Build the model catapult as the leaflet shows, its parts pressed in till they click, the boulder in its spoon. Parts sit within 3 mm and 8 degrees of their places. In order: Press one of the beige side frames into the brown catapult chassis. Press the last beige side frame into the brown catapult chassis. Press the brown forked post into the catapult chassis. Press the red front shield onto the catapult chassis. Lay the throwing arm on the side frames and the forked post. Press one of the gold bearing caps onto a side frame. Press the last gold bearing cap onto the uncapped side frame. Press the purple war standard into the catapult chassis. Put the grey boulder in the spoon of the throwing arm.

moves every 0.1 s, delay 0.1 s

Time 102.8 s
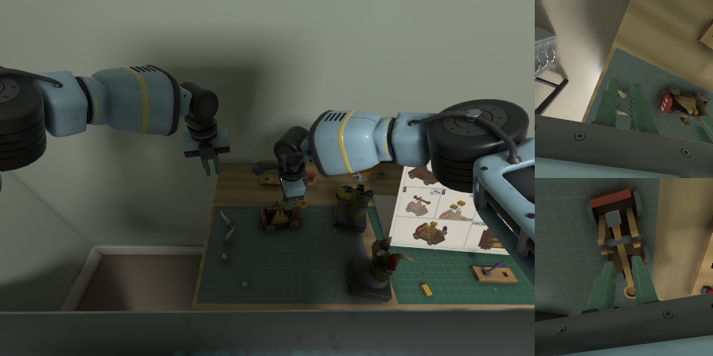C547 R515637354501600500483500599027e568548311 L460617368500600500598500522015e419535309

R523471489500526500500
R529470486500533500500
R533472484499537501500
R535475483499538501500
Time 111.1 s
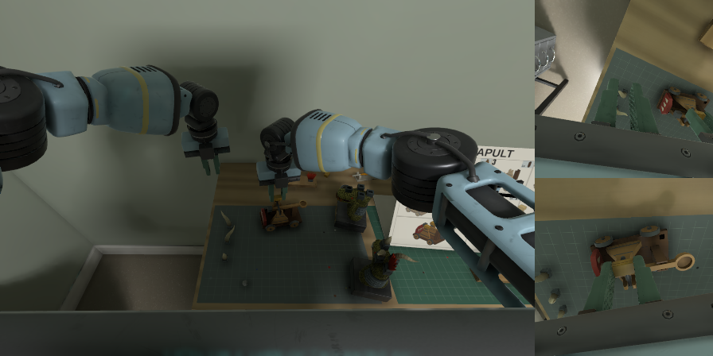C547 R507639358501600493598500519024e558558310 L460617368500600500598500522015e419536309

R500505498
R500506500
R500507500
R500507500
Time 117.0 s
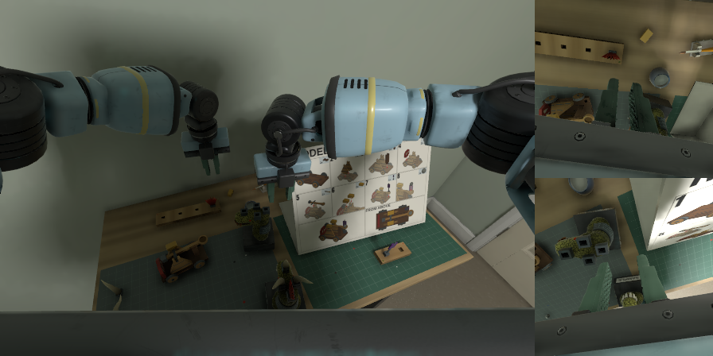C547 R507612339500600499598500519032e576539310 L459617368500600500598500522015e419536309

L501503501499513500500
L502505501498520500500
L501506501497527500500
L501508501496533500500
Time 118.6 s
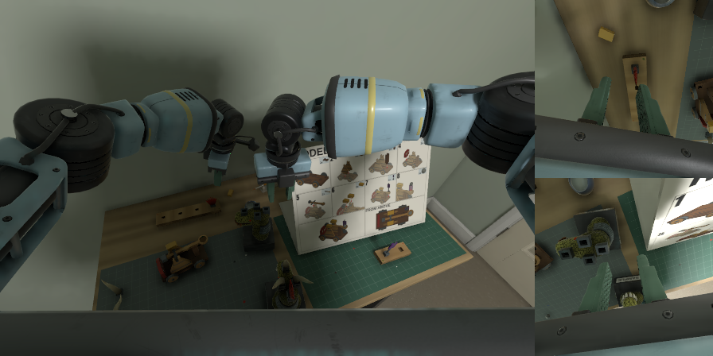C547 R507612339500600499598500519032e576539311 L461629372479598503489500401032e433548311

L502507506502538504500e492497500
L503507505503538503500e490497499
L504508505503538503500e488497499
L504508505503538503500e487498499
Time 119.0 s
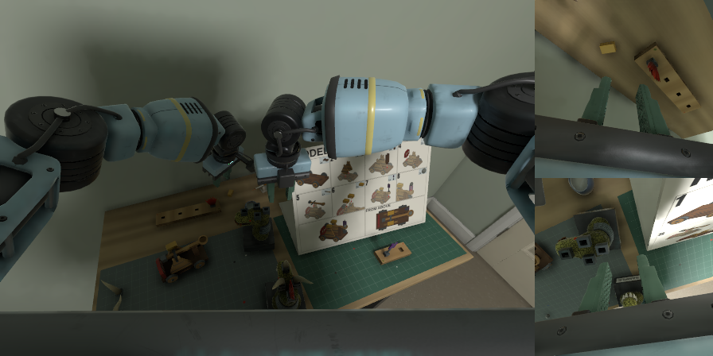C547 R507612339500600499598500519032e576539311 L462633374479596518435500424032e430547311

L504510505503538502500e485501499
L505507506504538501500e483500498
L505509505504537501500e484503497
L505512504504534500500e486507497
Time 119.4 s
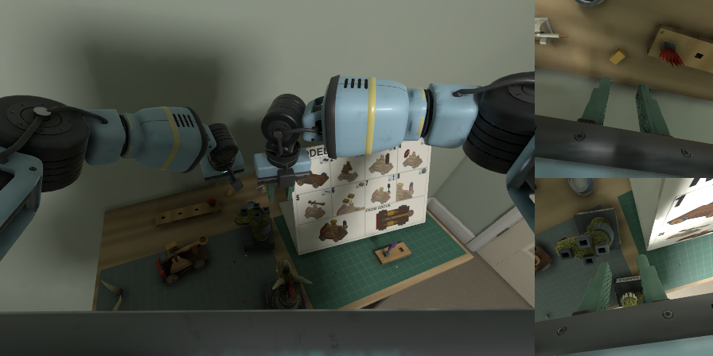C547 R507612338500600499598500519032e576539310 L464636377491594533404500472032e424546310

L505510505503529500500
L504513505502521500500
L504517506502514499500
L503517507501507499500
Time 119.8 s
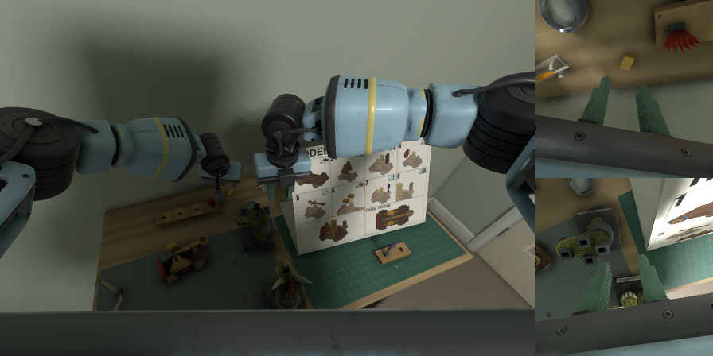C547 R507612339500600499598500519032e576539311 L466641379506592538401500516032e420551309

L502514506
L501508503
hold
hold
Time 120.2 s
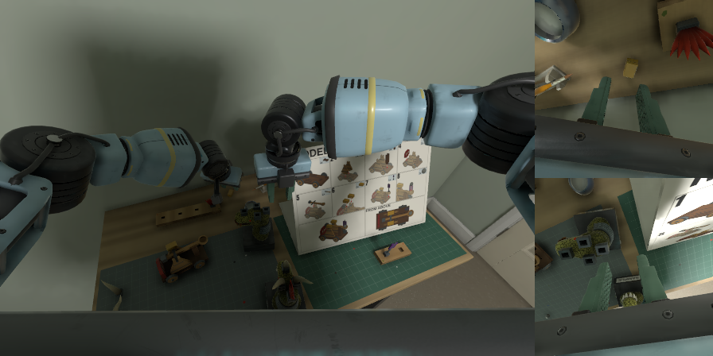C547 R507612338500600499598500519032e576539310 L467647381509592538402500522032e422557309

L499506501
L498513503500499500500
L498516502
L498516502500499500500
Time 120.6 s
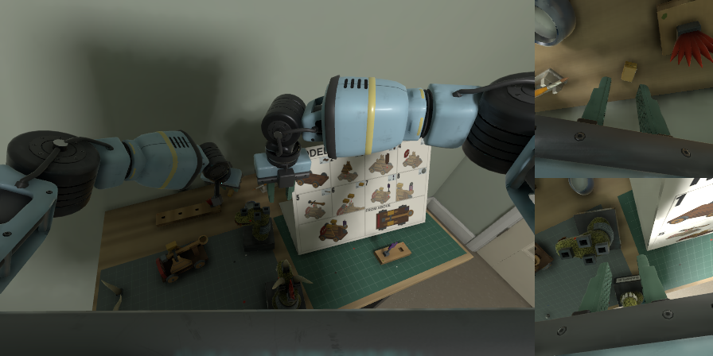C547 R507612339500600499598500519032e576539311 L466650382509592538402500521032e423559309

L498513501
L499510500
L500505501
hold
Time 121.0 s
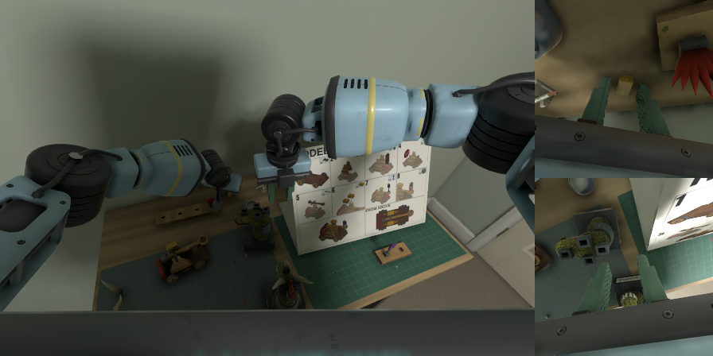C547 R507612339500600499598500519032e576539311 L466656382508592538402500521032e425564308

hold
L500501500500500500468
hold
hold
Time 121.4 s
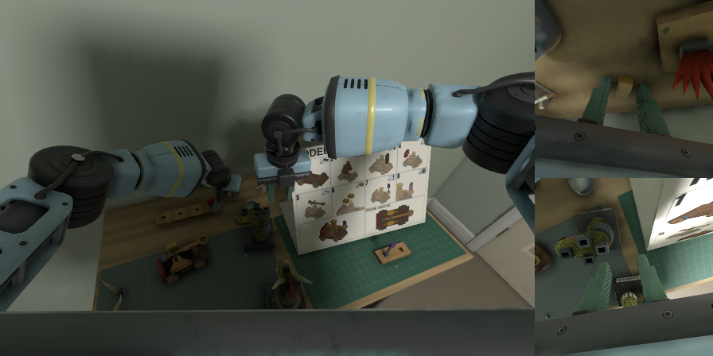C547 R507612339500600499598500519032e576539311 L466656382508592538402500521028e426564308

hold
hold
hold
R507501499500504500489 L501491500
R515502497500509500500 L500482499e494482503
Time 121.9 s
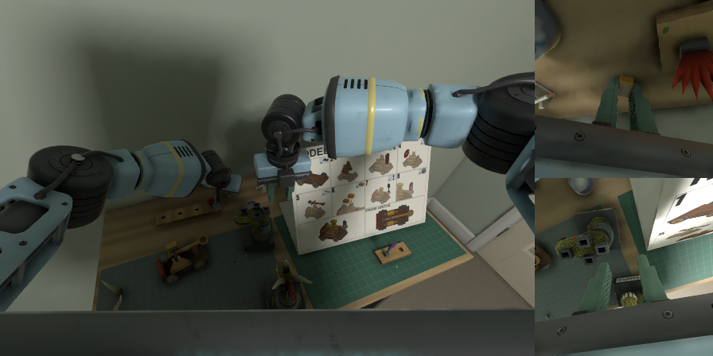C547 R507612339500600499598500519032e576539311 L466656382508592538402500521014e426564308

R526503495500514500500 L498474495500502501500
R536504493500520500500 L497473486500505501500
R547506491500526500500 L494473472499511500500e463474496
R554507490500531500500 L491471461499516499500e451475489
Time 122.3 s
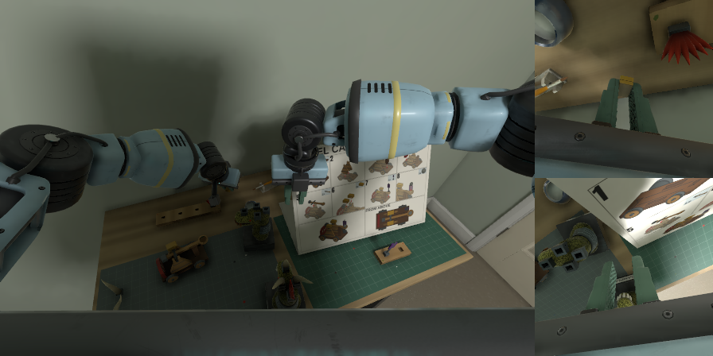C547 R518614337500600499600500498021e587539308 L465646380509592538403499524014e420554309

R557507489500533500500 L489471453500518499500e449475484
R558506489500533500500 L487472448500519500500
R559508488500533500500 L484478444499519500500
R558508488500533500500 L481482444499518500500
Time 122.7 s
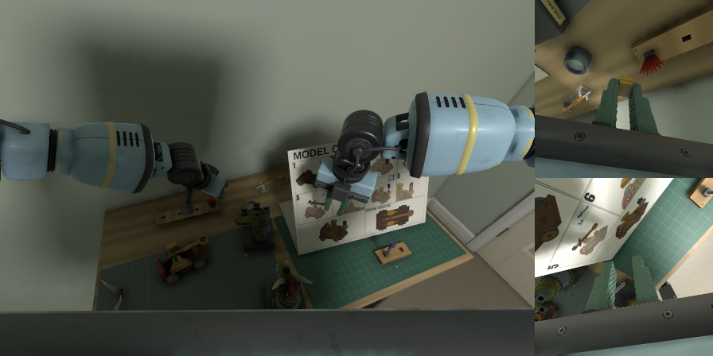C547 R543616332500600500587500451021e609539298 L461634360519592535412500548014e398543302

R557508489500533500500e538501465 L479486444499517500500
R556507490500532500500 L478487444499518499500
R549508491499528500500 L478488446499518499500
R541511492499523499500 L480488450499518500500e464500461
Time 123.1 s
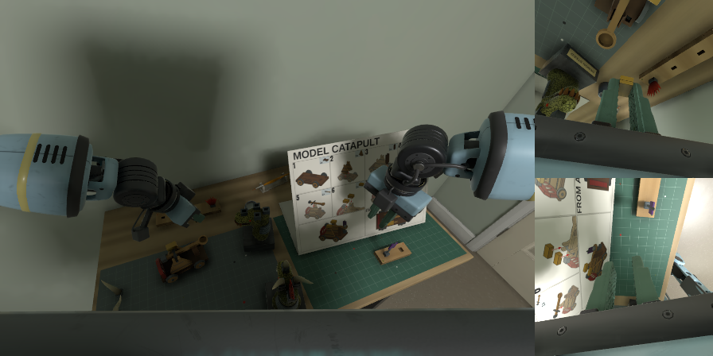C547 R568620326499600501552501415021e626540281 L452627335528592528428500570014e379537289

R528515495500516499500 L483495459499516501500
R516518497500509500500 L487503469499512500500
R507518499 L492513482499507500500
R502515500 L496520491499503500500
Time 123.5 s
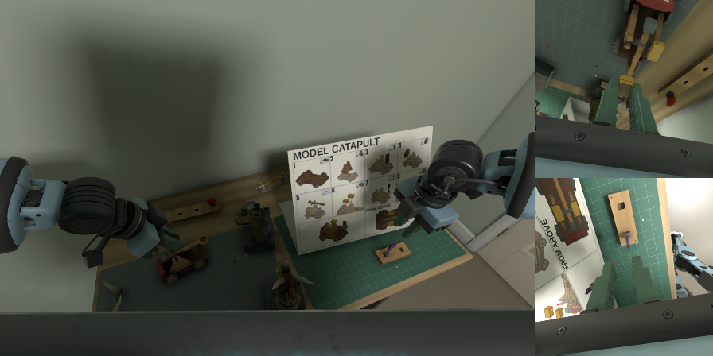C547 R581626324500600500529500404021e633543273 L445624316533592520446501584014e367537274

R499509501 L499521497
L500517499500501500500
R500500500 L500510500
hold
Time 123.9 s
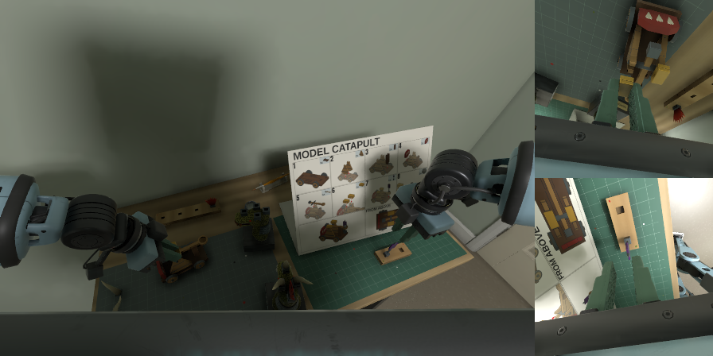C547 R582630323500600500528500404021e632545273 L444632314534592518449502586014e367541275

hold
hold
L497503501500499500500
L495506502501498499500
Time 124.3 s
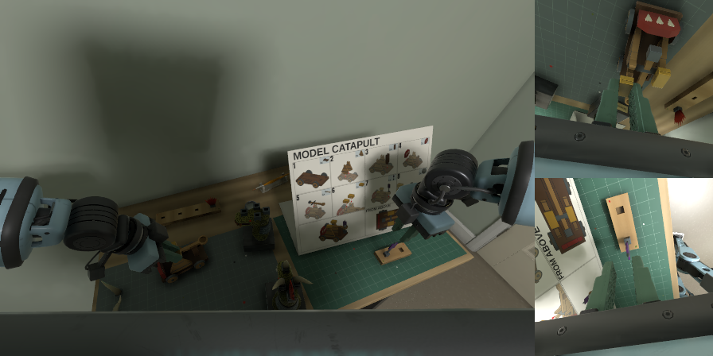C547 R582630323500600500528500404021e632545273 L444633314534592519449501586014e367542275

L495507501501498499500
L497506500
L499506500
L500506500
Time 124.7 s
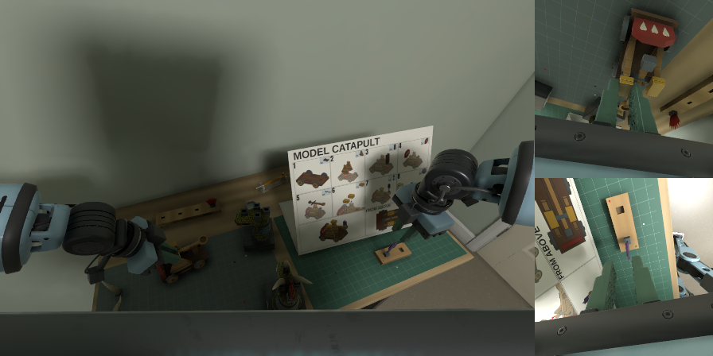C547 R582630323500600500528500404021e632545273 L442636314534592520447501585014e367543274

L501506500
L500506500
L500506499
L499508499
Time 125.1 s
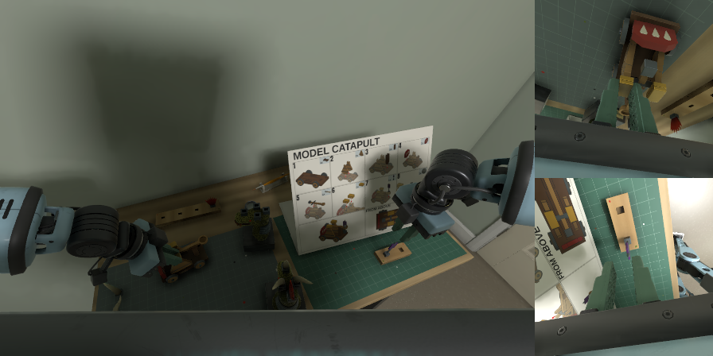C547 R582630324500600500528500404021e632545274 L442638314535592521447501585014e367545275

L499511499
L499513499
hold
hold
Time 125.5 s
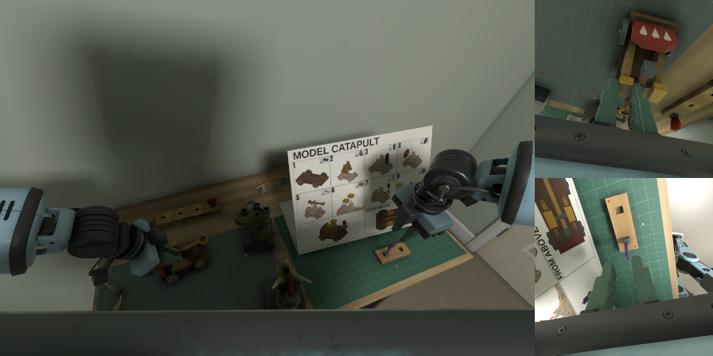C547 R582630324500600500529500404021e632545274 L442639315535591521447500585014e367545275

L499507499
L499502499
L500501499
hold
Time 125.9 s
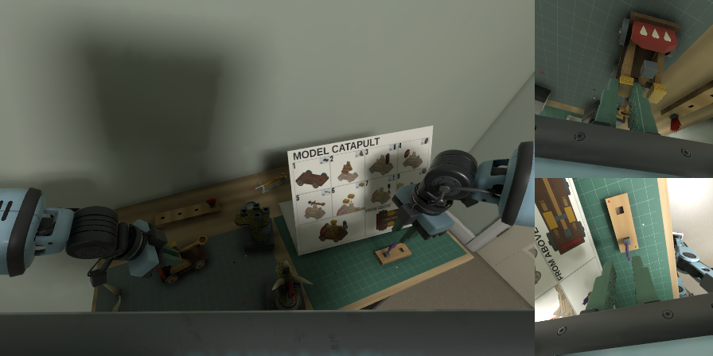C547 R582630323500600500528500404021e632545273 L442638314535592520447501585014e367545274

hold
hold
R500508498
R500516496
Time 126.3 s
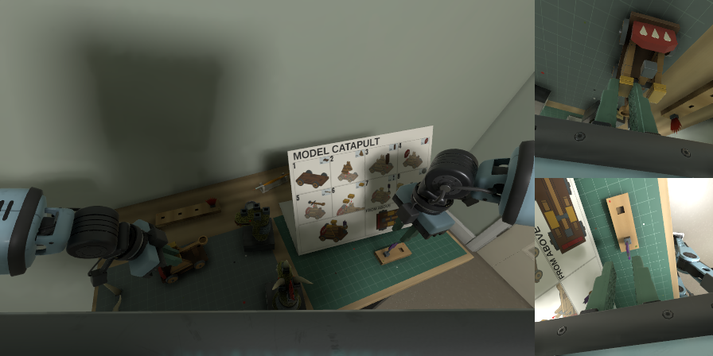C547 R582630323500600500528500404021e632545273 L442639314534592520447501585014e367545275

R499521496500499499500
R500522497e495505506
R500518499
R500513500
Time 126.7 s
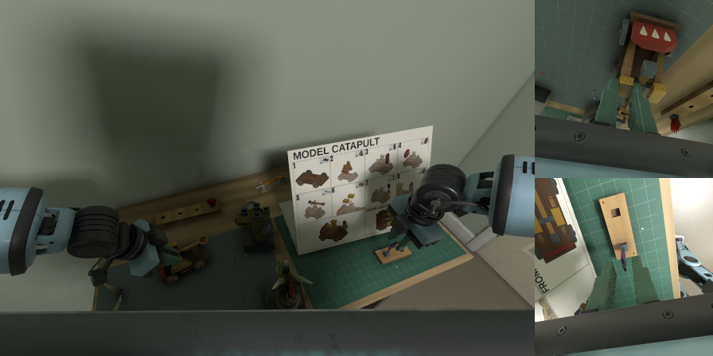C547 R582639322501600500529500404021e631547275 L442639314534592520447501585014e367545275

R500508499
hold
hold
R500500500500500500479
R500500500
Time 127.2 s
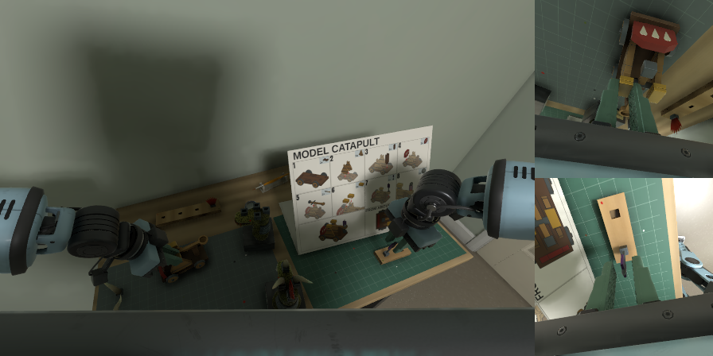C547 R582642322501600500529500404021e630549276 L442639314534592520447501585014e367545275

hold
hold
hold
hold
R500491500 L500501500500500500510
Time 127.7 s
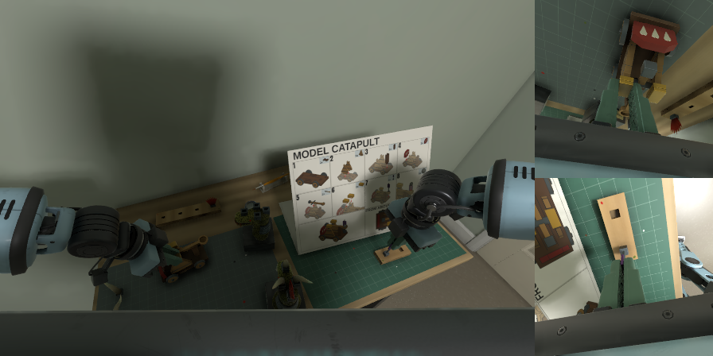C547 R582642322501600500529500404003e630549276 L442639314534592520447501585014e367545275

R499481500 L500500500500500500508
R495475501
R488472503 L500498501
R476470506499501500500 L499491501
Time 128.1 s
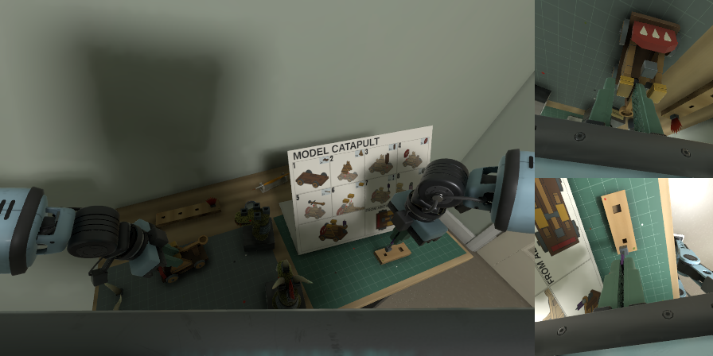C547 R580633323501600500529500404003e631546275 L442639314534592520447501585022e367545275

R464469508499502500500e484487522 L499482500499499500500
R456469510499502500500e477485528 L500480500498497502500
R453469511499502500500e473486530 L500481501497496505500
R452469512500502500500e470486529 L499485501494495510500e508492512
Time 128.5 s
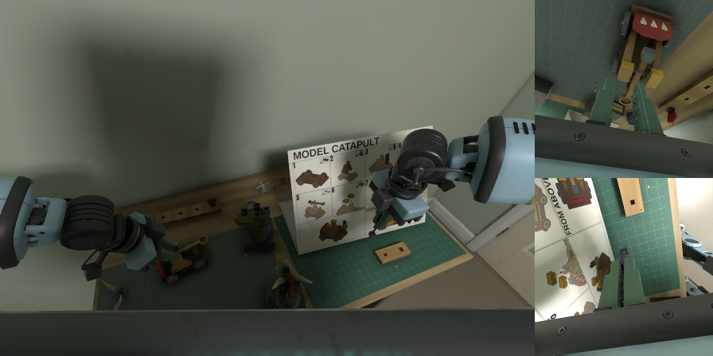C547 R564619327501600499527499404003e625541283 L442631315532593520445501583022e367541274

R452470511500502500500e468486528 L498489498490495515500e515493520
R452468511500502501500e466485526 L496491496489499516500e519489524
R453469511499502501500e465486523 L495494496490504515500
R457472510e465487520 L495497497492506512500
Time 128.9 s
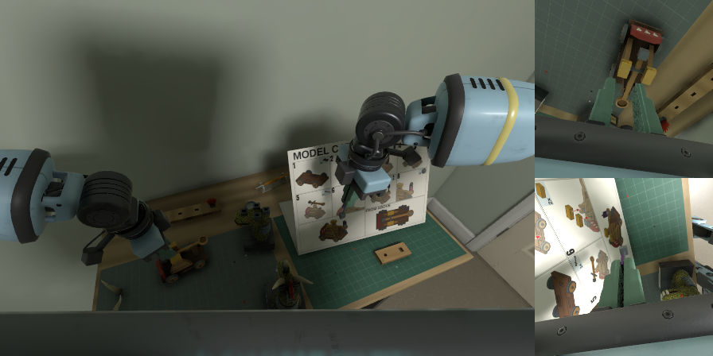C547 R543605331500600499524499403003e611534295 L441626313511599507442501581022e372537281

R461475509500501500500 L496497499495505509500
R468480507500502500500 L498500499497503505500
R474483506 L500500500
R481488504
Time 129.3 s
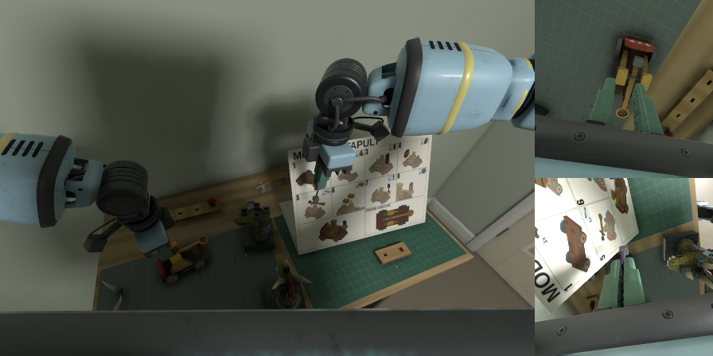C547 R527595336501600499521498402003e597529303 L440626313500600500447500585022e378534287

R488492503
R494496502
hold
hold
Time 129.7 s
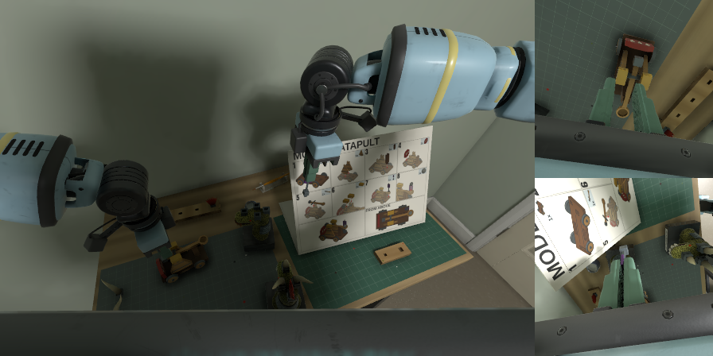C547 R522592337500600499521499402003e591527305 L440626313500600500447500585022e378534287

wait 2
B498502503
B494507511
B488514523
B481520534
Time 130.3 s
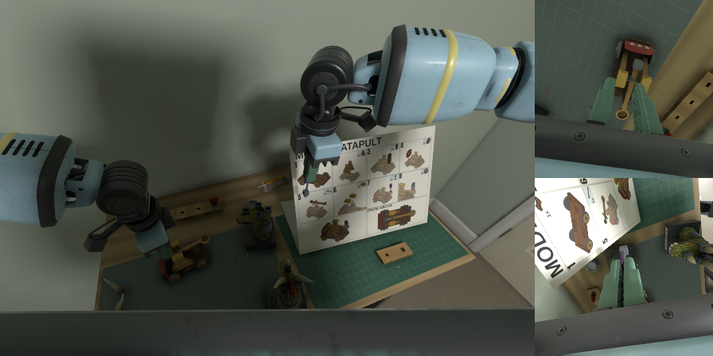C547 R522592337500600498521498402003e590527305 L439626313500600500447500585022e377534287

B476525543
B473529549
R500499499500501500500 B471531553
B471531553
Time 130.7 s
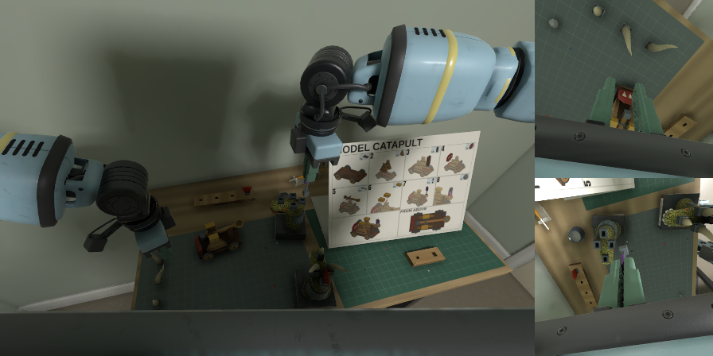C547 R522592337500600499521499402003e591527305 L440626313500600500447500585022e378534287

R500500499 B472529550
B475526544
B480521536
B486515526
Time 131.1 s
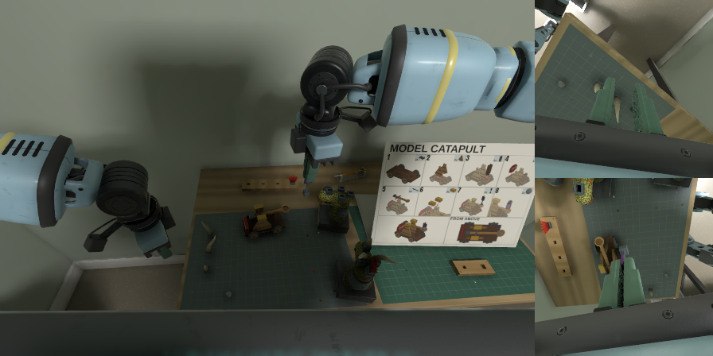C547 R522592337501600498521498402003e592527305 L440626313500600500447500585022e379534288

B493509515
hold
hold
hold
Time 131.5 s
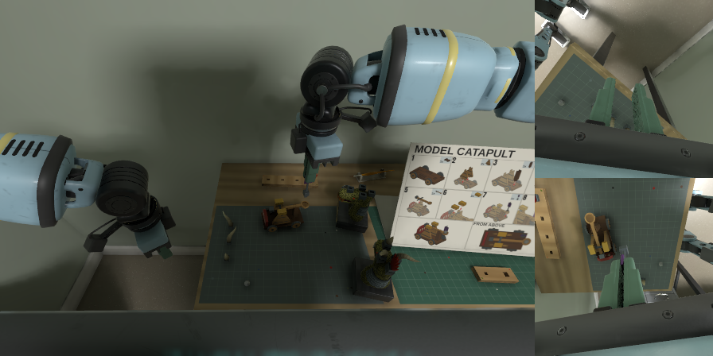C547 R522592337501600499520499402003e592527305 L440626313500600500447500585022e379534288

hold
hold
hold
hold
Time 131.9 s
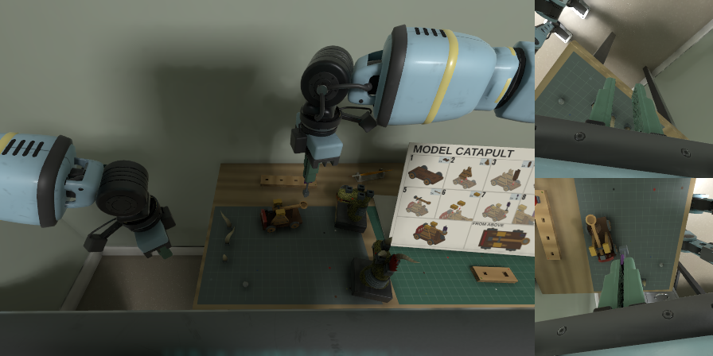C547 R522592337500600498521498402003e591527305 L440626313500600500447500585022e378534287

hold
hold
hold
R500504504 L507500503501499498478
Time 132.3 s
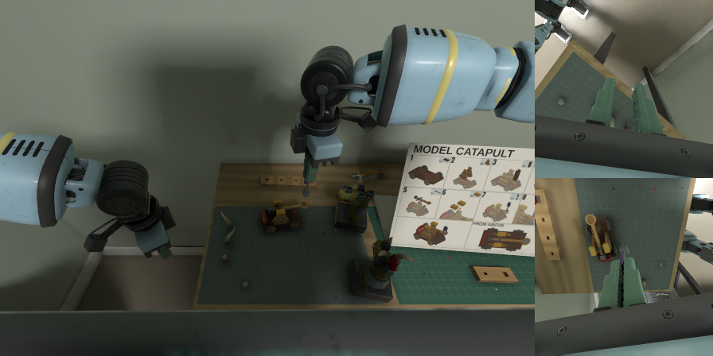C547 R522592337500600498521498402003e591527305 L440626313500600500447500585022e378534287

R500509510 L516500508503499495500
R499516517 L528501514506498490500
R498521524 L538501519508497486500
R498528531 L548501523511496483500
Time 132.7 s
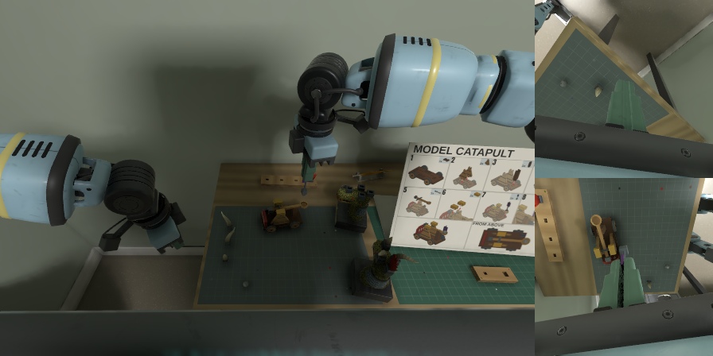C547 R522597342500600498521498402003e589530306 L449626317511599506445501583000e379535289

R499532535 L556500527513496481500e515515514
R499533534 L560499529514496480500
R499530531 L561498530515495479500
R499527522 L560497530515495479500
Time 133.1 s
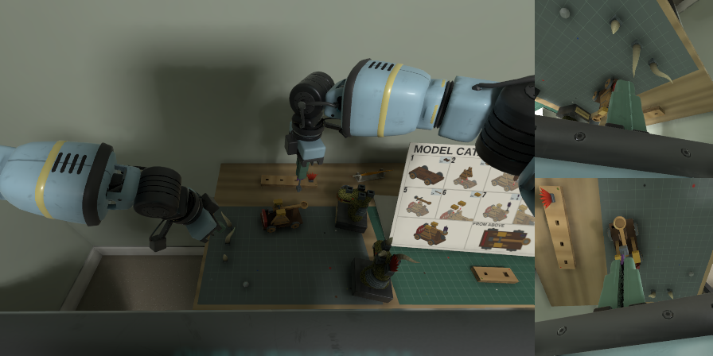C547 R521611356500600498521498402003e581539309 L473626329536589526440501580000e386542294

R499525513 L559497529515495480500
R499520506 L555497527514495482500
R500515501 L549499525513496484500
R500507500 L539504522511497487500
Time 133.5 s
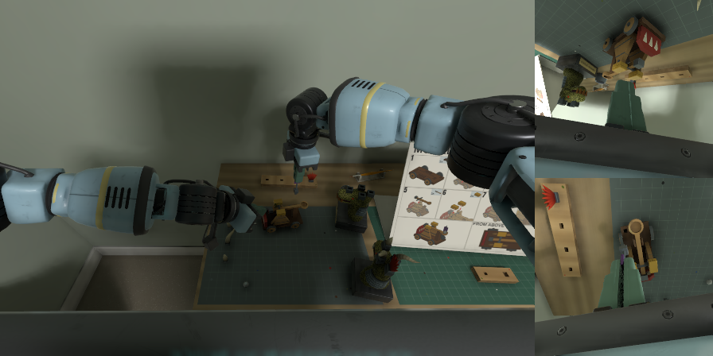C547 R521621361501600498521498402003e575546311 L497625342556569546435502576000e396560299

L529509517507498492500
R500500500 L518511512504499496500
L510511509
L505507504
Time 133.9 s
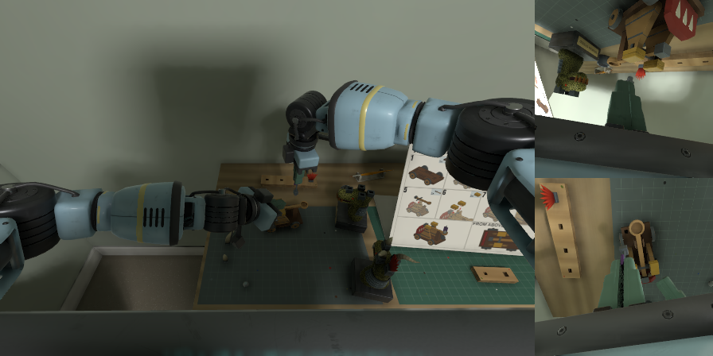C547 R521622361500600499521498402003e575547311 L508629349561559553433501575000e405573299

hold
L500500500
hold
R501501499
R503505497 L499502500
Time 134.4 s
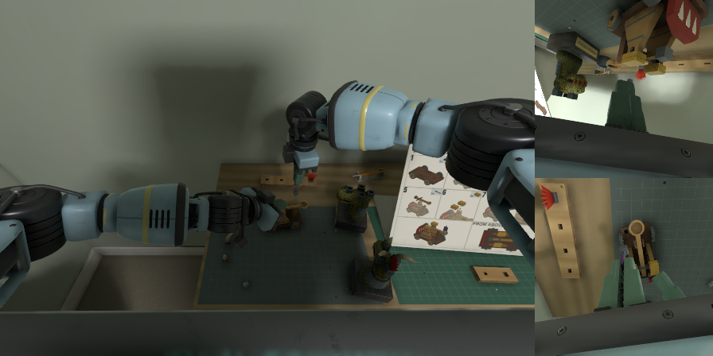C547 R521622361500600498521498402003e575547311 L509630350561558554433501575000e406575299

R505511496501501499500 L499504501
R504517497501502499500 L499505501
R502521499 L499506501
R502524500 L498507501
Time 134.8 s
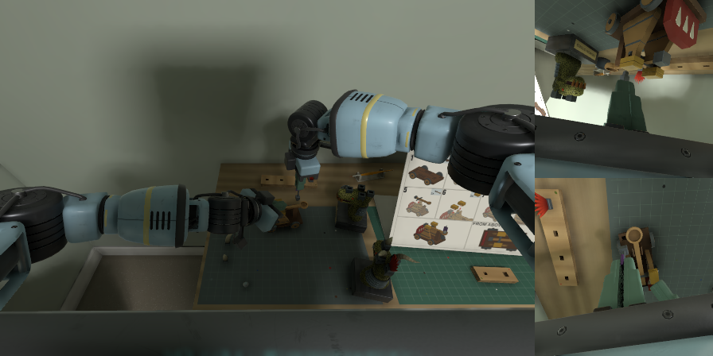C547 R523628360501600499519499402003e576549310 L509632350561558554433501575000e406576299

R502524500 L498507501
R501519500 L499506500
R499514501 L500505500
R498509501 L500503500
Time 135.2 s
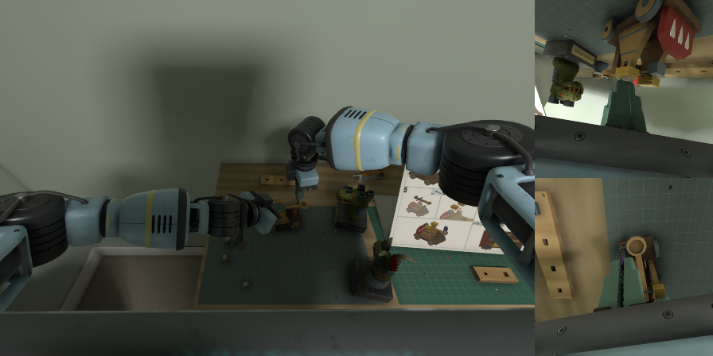C547 R523637360501600499519499402003e575554310 L508635350561558554433501575000e406577298

R498507500 L500502500
R499506500 L500502500
R500507500 L500504500
R500507500 L500506500
